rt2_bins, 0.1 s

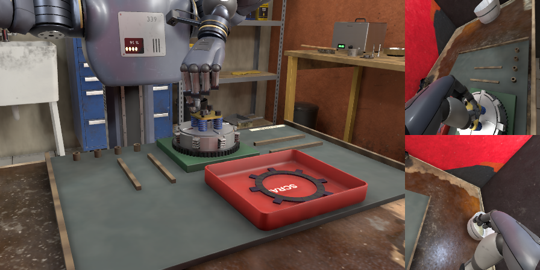R 461 -345 297, 0 0 -100, 92 -39 0, 96, tips 15 -12 123, 21 106 124, 4 106 125, -13 107 122, -28 104 102. L 432 25 108, 0 0 -100, -73 68 0, 0, tips 15 -36 123, 16 -56 125, 6 -45 63, -10 -42 56, -22 -42 51. Camera 1061 -232 268, -87 38 -31, 40 92 2

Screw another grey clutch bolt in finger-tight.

0 128 128 128 128 128 128 0 128 128 128 128 128 128 128 128 128 128 128 128 128 128 128 128 128 128 130 128 105 255 128 128 128 128 128 128 128 128 128 128 128 128 128 128 128
